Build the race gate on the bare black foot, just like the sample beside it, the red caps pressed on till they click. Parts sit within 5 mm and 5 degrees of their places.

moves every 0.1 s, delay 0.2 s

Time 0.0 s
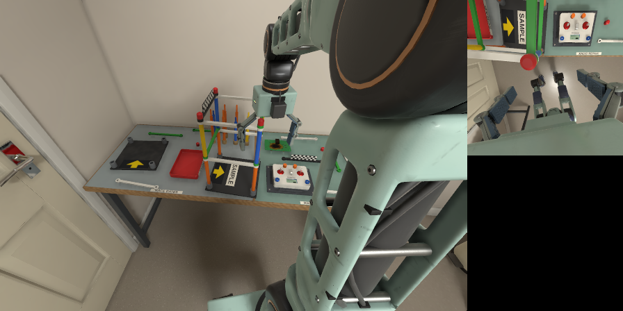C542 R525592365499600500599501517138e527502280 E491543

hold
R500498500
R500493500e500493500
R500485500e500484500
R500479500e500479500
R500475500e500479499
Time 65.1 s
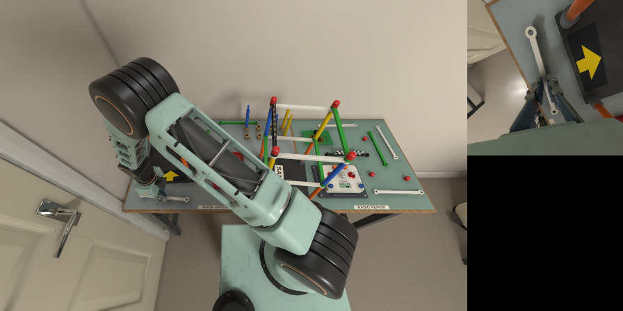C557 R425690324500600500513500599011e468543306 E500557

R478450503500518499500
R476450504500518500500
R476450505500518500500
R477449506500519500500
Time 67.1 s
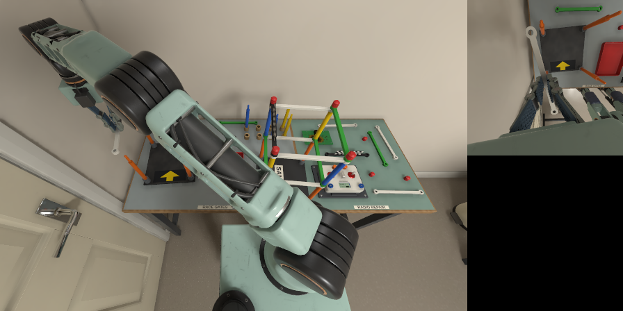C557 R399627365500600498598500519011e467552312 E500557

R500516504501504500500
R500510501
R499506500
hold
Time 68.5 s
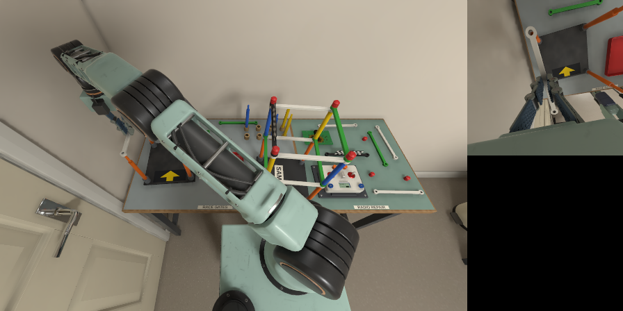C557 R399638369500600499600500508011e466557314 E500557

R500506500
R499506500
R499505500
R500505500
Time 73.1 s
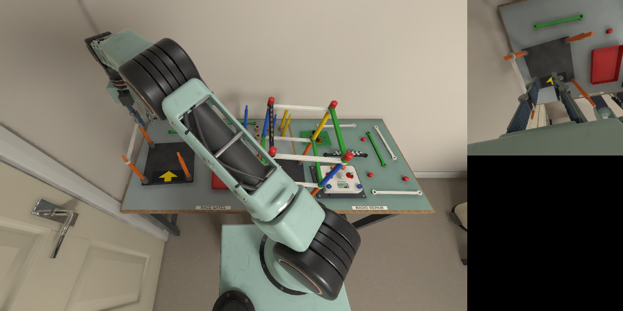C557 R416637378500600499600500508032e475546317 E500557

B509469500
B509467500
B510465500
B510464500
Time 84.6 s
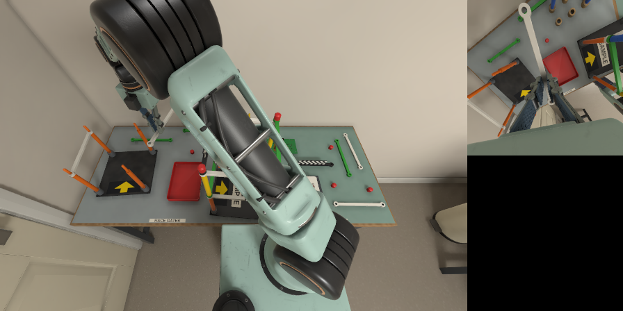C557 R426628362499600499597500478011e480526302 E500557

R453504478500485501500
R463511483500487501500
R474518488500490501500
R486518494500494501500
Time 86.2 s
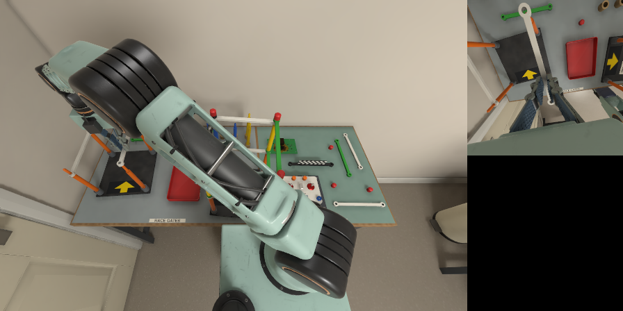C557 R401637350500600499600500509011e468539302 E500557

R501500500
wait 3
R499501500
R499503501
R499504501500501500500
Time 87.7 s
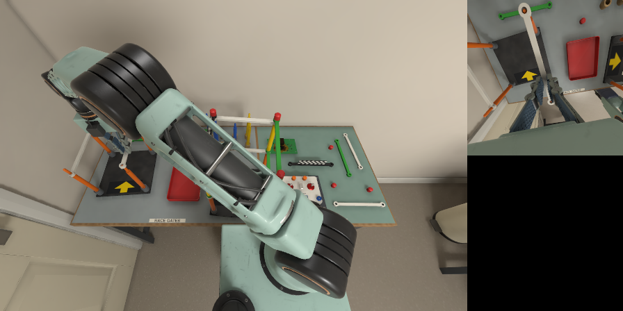C557 R401642350500600499600500508011e467541303 E500557

R500505500
R500505500
R500506500
R500506500
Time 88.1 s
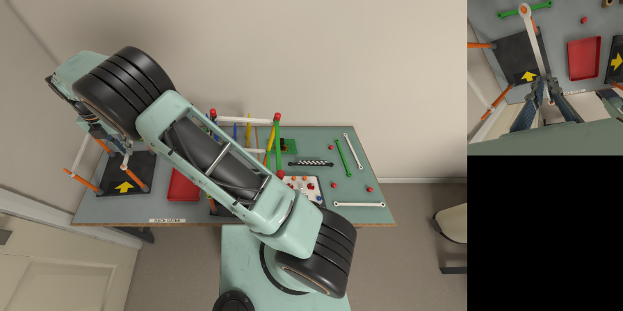C557 R401644350500600499600500508011e467542303 E500557

R500505500
R500505500
R500505500
R500505500
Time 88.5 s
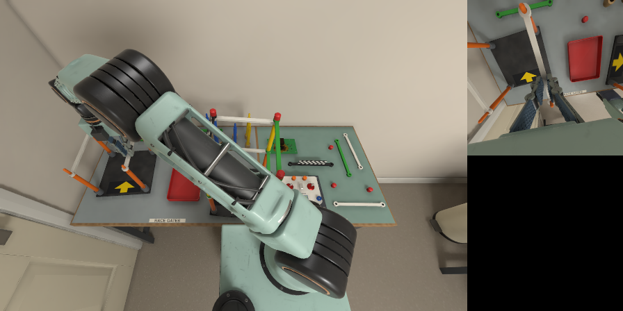C557 R401647350500600499600500508011e466543303 E500557

R500505500
R500506500
R500506500
R500504500
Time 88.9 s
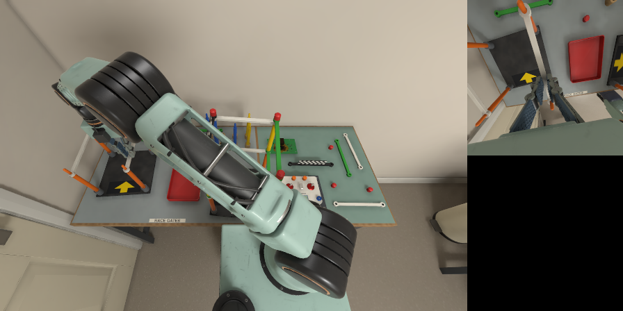C557 R401649350500600499600500508011e466544304 E500557

hold
hold
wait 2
R501501500500500500521
hold
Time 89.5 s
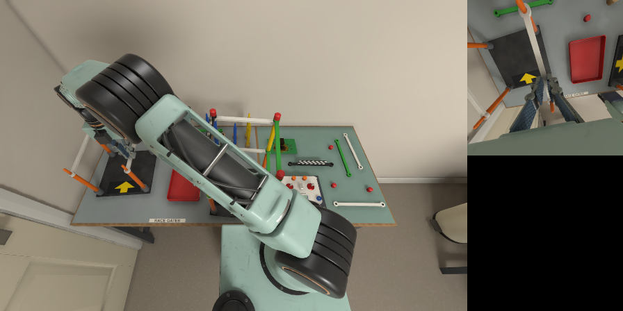C557 R400650350500600499600500508011e465545304 E500557

R500501500
hold
hold
hold
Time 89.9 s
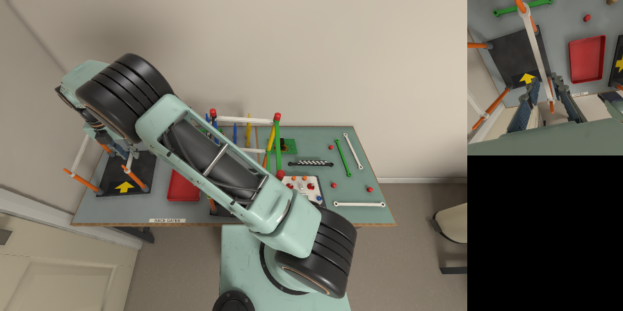C557 R401650350500600499600500508032e466544304 E500557

R501495500
R502485501
R510475505
R523470511
R536472517
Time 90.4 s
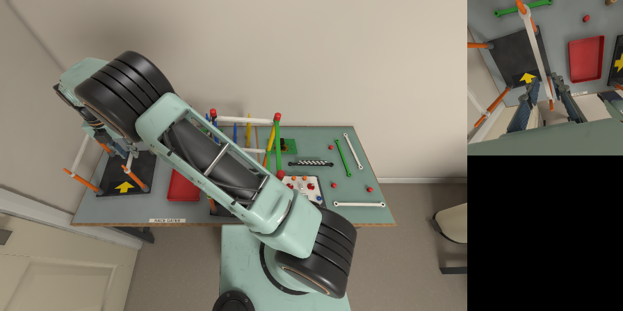C557 R401646351500600499600500508032e468541303 E500557

R545479520
R549486522e525477503
R551491521499501499500e524481504
R550494520e524483505
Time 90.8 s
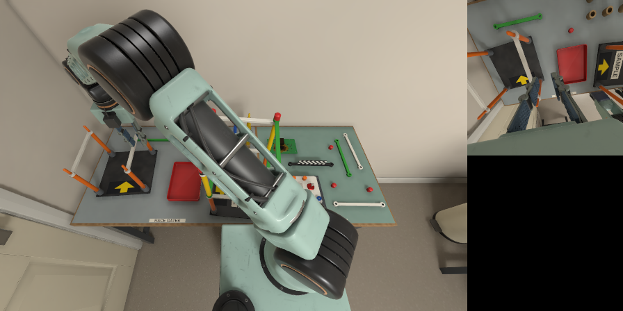C557 R418636358499600499600501508032e479529304 E500557

R551496520e524484506
R552497521e524486506
R552497520500501500500e523488505
R552498519
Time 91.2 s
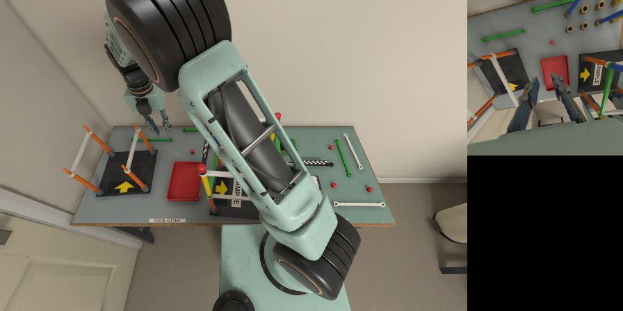C557 R440633367499600499600501507032e489522307 E500557

R552499517
R553500517
R553500516
R554500514
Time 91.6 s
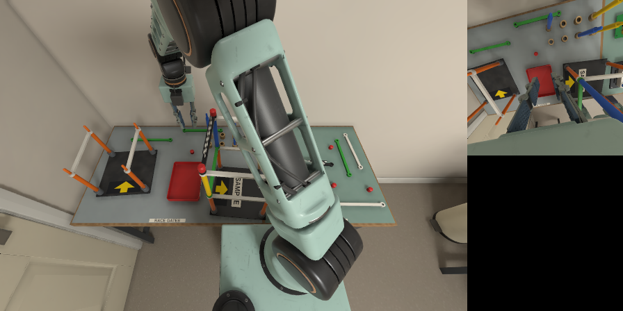C557 R463632376499600499600501506032e500517309 E500557

R554500513500501499500
R554500512
R554501510
R555501508
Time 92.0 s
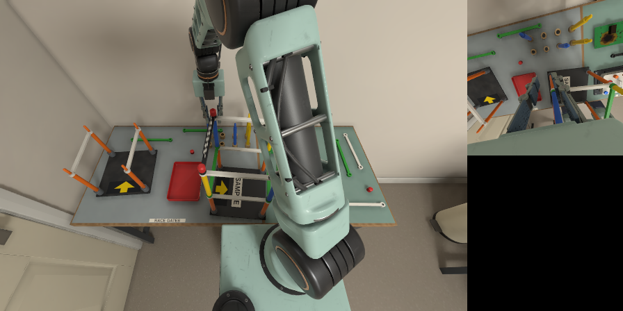C557 R486632382499600499600501505032e509515312 E500557

R555501506500501500500
R554501505
R555502503
R555503501
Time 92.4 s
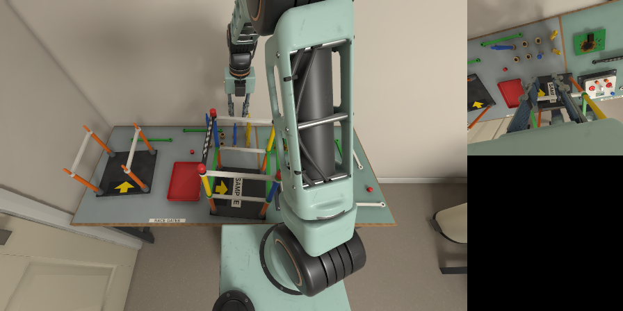C557 R510633385499600499600501504032e519513314 E500557

R556504500
R555505499500501499500
R555507498
R555509496
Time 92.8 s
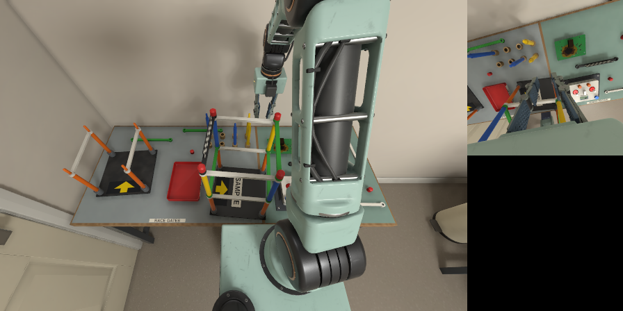C557 R534634386499600500600501504032e528513315 E500557

R554510496e519505508
R553512495e519507509
R553514495500501500500
R553516495
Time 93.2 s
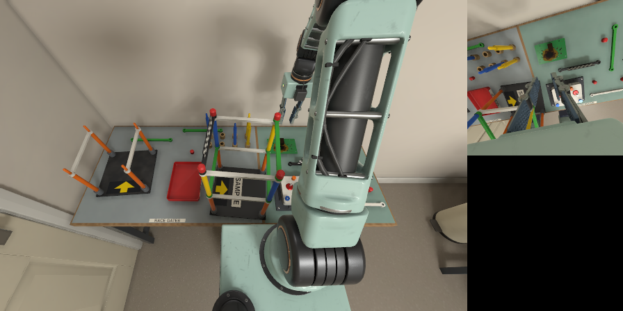C557 R558638385499600500600501504032e538516319 E500557

R553518495
R551520496
R550522496
R549524497501501499500
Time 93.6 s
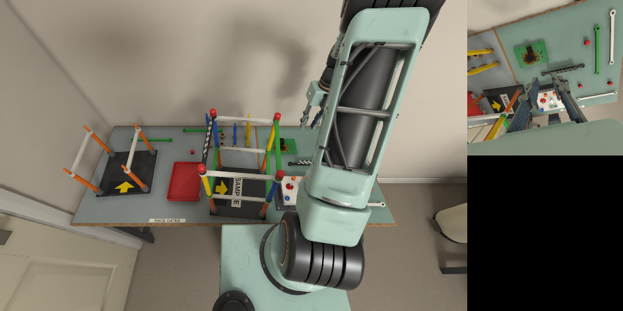C557 R581646382498600500600502503032e550522324 E500557

R549526497
R548527497
R547529497
R546531498
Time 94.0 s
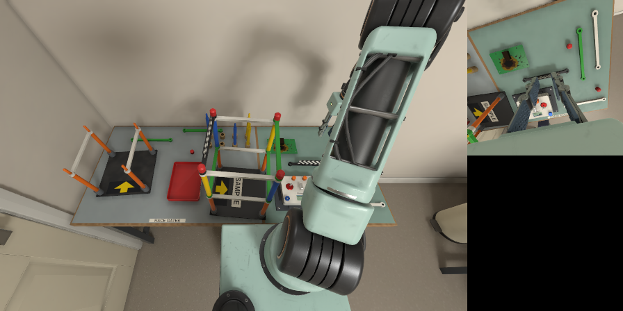C557 R603657381499600500600501502032e564532329 E500557

R544532499500501499500
R542535498
R540537498
R534537499
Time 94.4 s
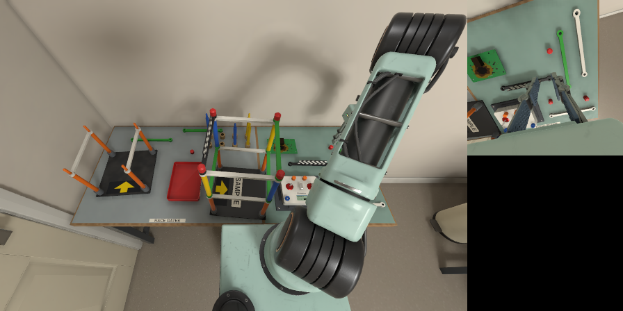C557 R623670380499600499600501501032e577547332 E500557

R524534500501501500500
R514528500
R507521500
R503514501
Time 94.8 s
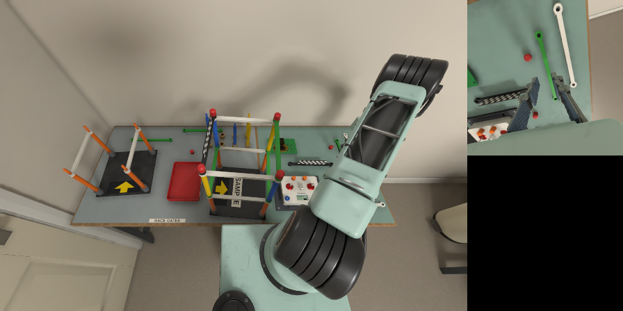C557 R636686380498600500600502500032e586563333 E500557

R501507501
R500503500
hold
hold
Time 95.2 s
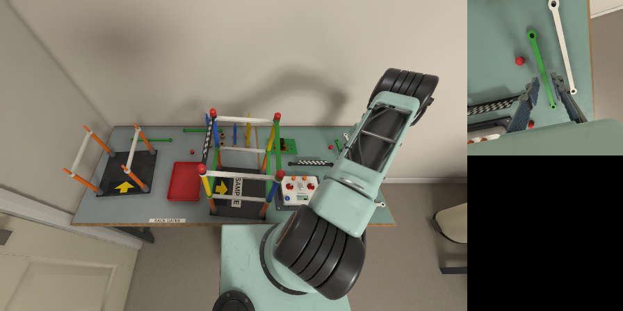C557 R637691380499600500600501500032e587566333 E500557

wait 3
R500501500
R499503500
R498505500
R498506500
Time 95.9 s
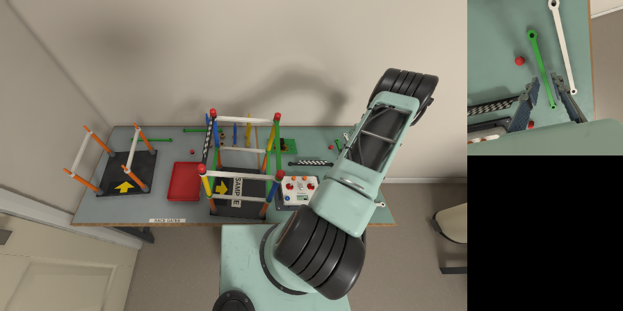C557 R637692380499600500600501500032e587567333 E500557

R499506500
R500505500
R500505500
R500505500500499500500
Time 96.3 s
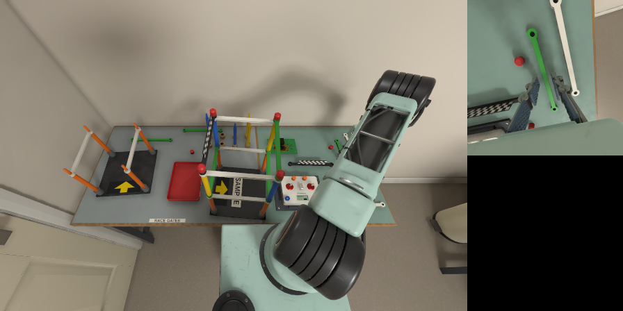C557 R636694380499600500600501500032e588568334 E500557

R500504500
R500502500
hold
hold
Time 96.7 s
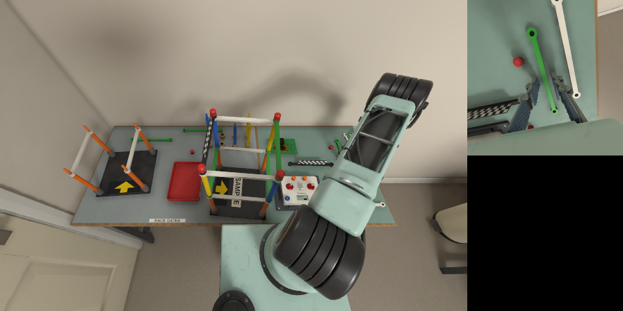C557 R636696380499600500600501501032e588570334 E500557

R500500500500500500468
hold
hold
hold
hold
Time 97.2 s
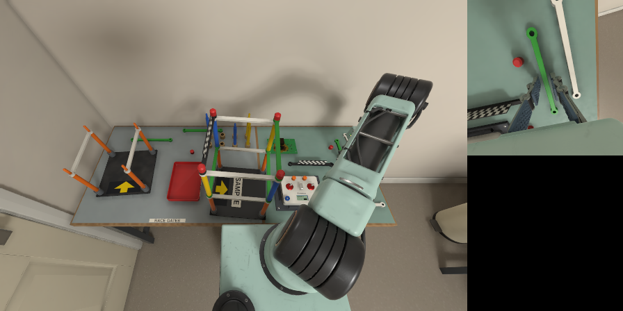C557 R637696380499600500600501501015e588570334 E500557

hold
hold
hold
hold
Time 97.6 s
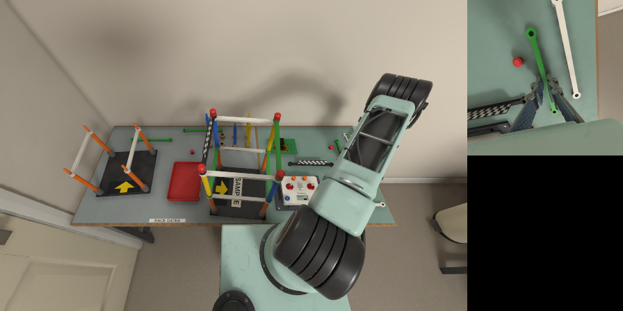C557 R637696380499600500600501501011e588570334 E500557

hold
R500489500
R498477500e492482501
R490465501e485470501
R482458502e482461498
R471457503
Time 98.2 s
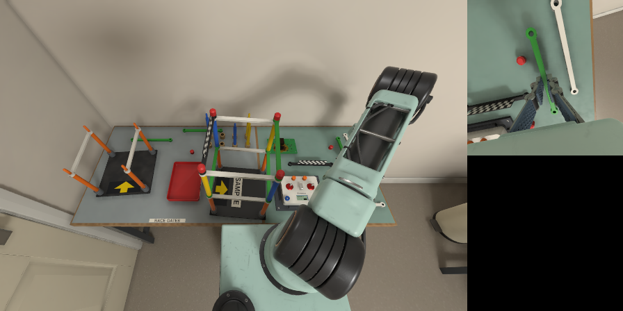C557 R635687380499600501600501501011e585562334 E500557

R462461504
R456468505499499500500
R453472505499497500500
R450476505499491501500
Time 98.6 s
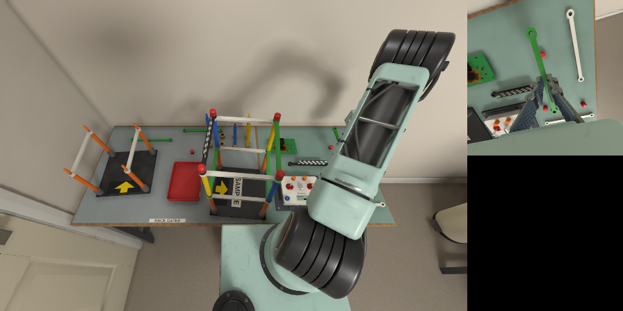C557 R619670382500600501600500501011e573544333 E500557

R449478505499485501500
R448481505500482501500
R447482506500481500500
R447483506499481500500
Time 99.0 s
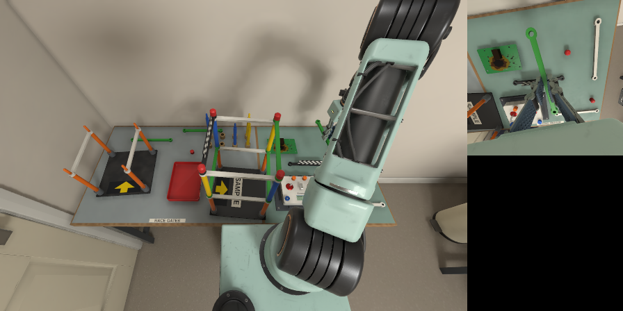C557 R597661384499600501598500521011e561532330 E500557

R447484506499481501500
R447485506500481501500
R447486506500481500500
R447486506500481500500
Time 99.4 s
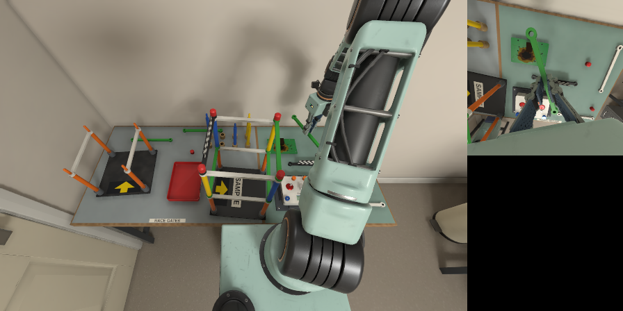C557 R574653386499600500588500548011e550524326 E500557

R446486506499482501500
R447486505499482501500
R447485505500481500500e477493493
R446485503500481500500e477493492
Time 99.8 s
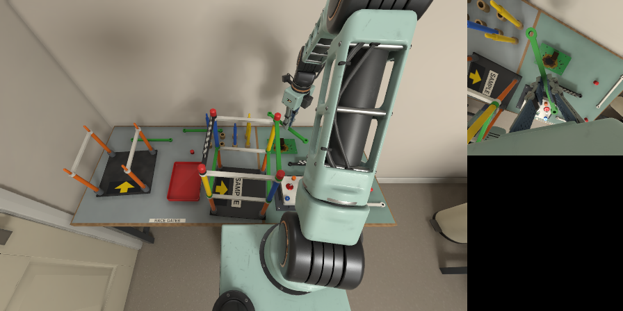C557 R551647388499600500571501570011e540520323 E500557

R446484502500482501500
R448484499500482501500
R450484496500482500500
R459486494500485500500
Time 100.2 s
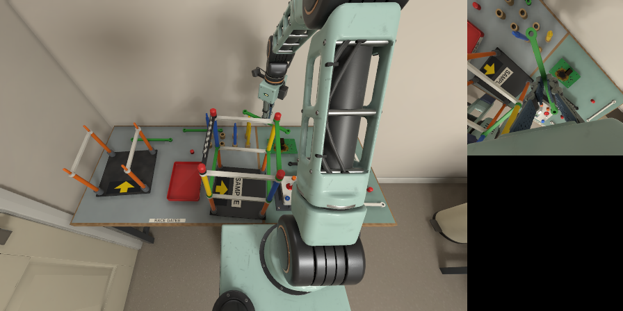C557 R527640389499600500548500588011e531516319 E500557

R471490495500490501500
R486495497500495501500
hold
R500500500
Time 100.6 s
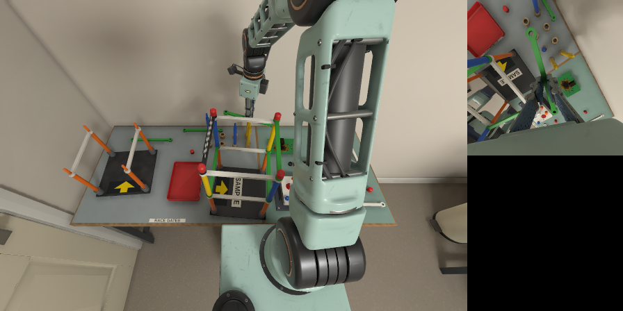C557 R514636387500600500533500594011e528514317 E500557

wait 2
B500501500
B500505500
B500510500
B500514500
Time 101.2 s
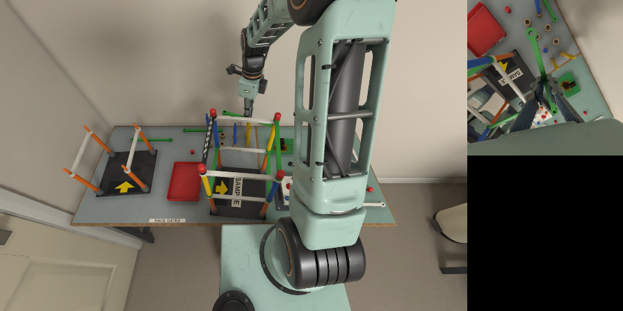C557 R514636387499600500533500594011e527514317 E500557

B500518500
B500522500
B500525500
B500528500
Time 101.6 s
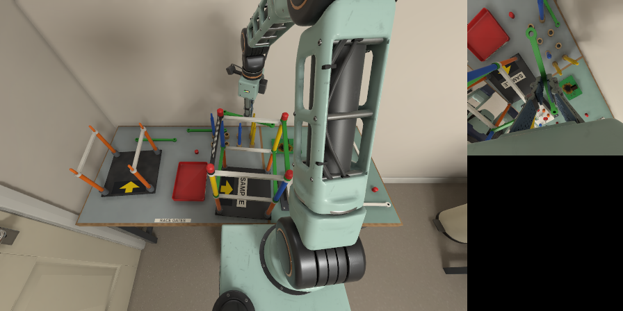C557 R514636387499600500533500594011e528514317 E500557

B500530500
B500532500
B500534500
B500536500
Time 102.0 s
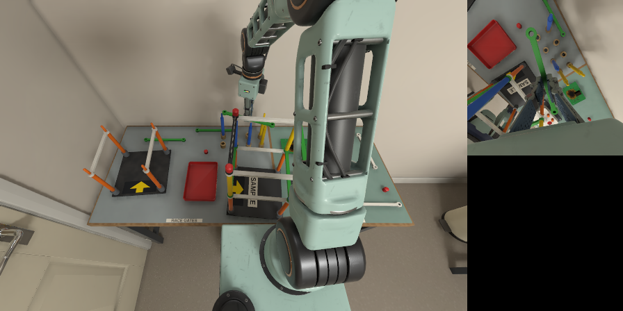C557 R514636387499600500533500594011e528514317 E500557

B500537500
B500538500
B500538500
B500538500
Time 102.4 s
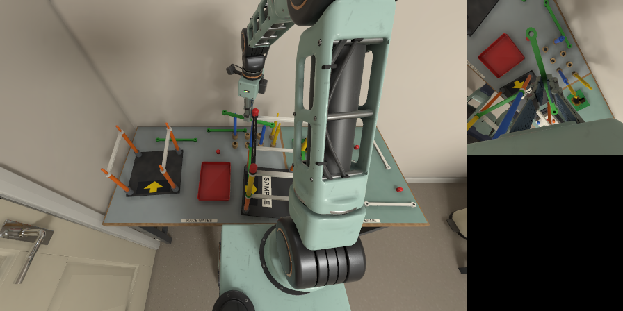C557 R514636387499600500533500594011e528514317 E500557

B499538500
B499537500
B500535500
B500532500
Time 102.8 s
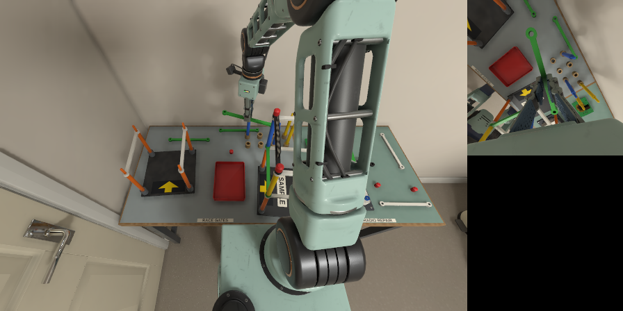C557 R514636387499600500533500594011e528514317 E500557

B500530500
B500527500
B500525500
B500521500
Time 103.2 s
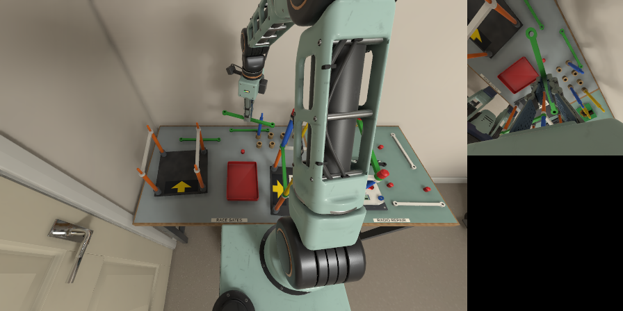C557 R514636387500600500533500594011e528514317 E500557

B500518500
B500514500
B500510500
B500506500
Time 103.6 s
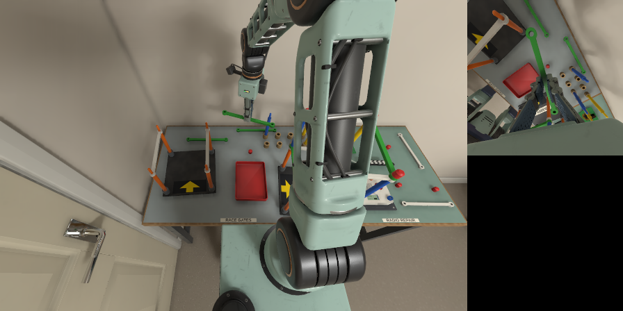C557 R514636387500600500533500594011e528514317 E500557

hold
hold
hold
hold
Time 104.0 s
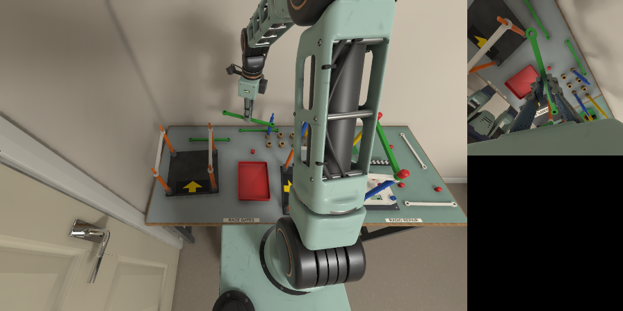C557 R514636387499600500533500594011e528514317 E500557

hold
R493498492500499500500
R484496483500497500500
R474492472500495500500
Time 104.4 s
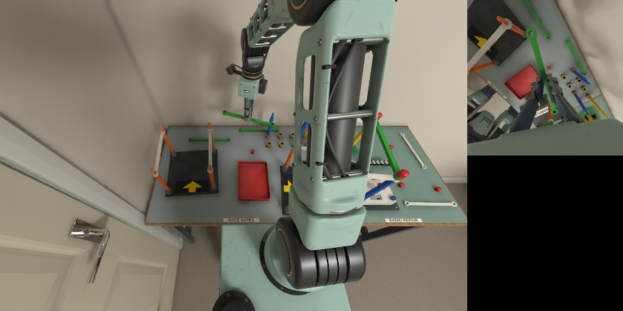C557 R513635385499600500533500594011e527514315 E500557

R467491466500493500500
R463490463500492500500
R462489463499492500500
R461488464499492500500
